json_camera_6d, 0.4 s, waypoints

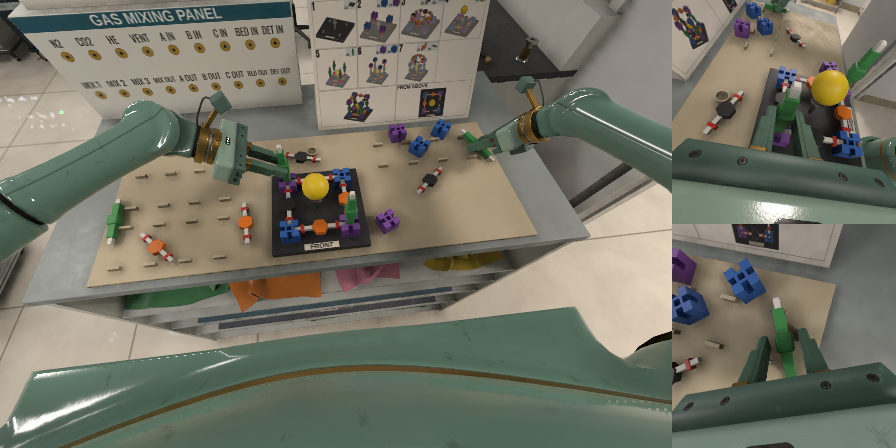R 358 -202 657, -32 -3 95, 82 -50 26, 37. L -113 -117 532, 84 16 52, 13 87 -48, 21. Base. Camera 1390, 0 -48 -88
{"right": {"position": [0.358, -0.202, 0.657], "rotation": [-0.467, -0.865, -0.186, 0.824, -0.501, 0.263], "gripper": 0.037}, "left": {"position": [-0.113, -0.117, 0.532], "rotation": [0.531, -0.466, -0.708, 0.126, 0.869, -0.478], "gripper": 0.021}, "base": [0.000, 0.000, 0.000]}

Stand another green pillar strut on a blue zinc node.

{"right": {"position": [0.358, -0.202, 0.658], "rotation": [-0.467, -0.865, -0.185, 0.824, -0.501, 0.263], "gripper": 0.000}, "left": {"position": [-0.113, -0.116, 0.533], "rotation": [0.538, -0.464, -0.703, 0.126, 0.869, -0.478], "gripper": 0.034}, "base": [0.000, 0.000, 0.000]}
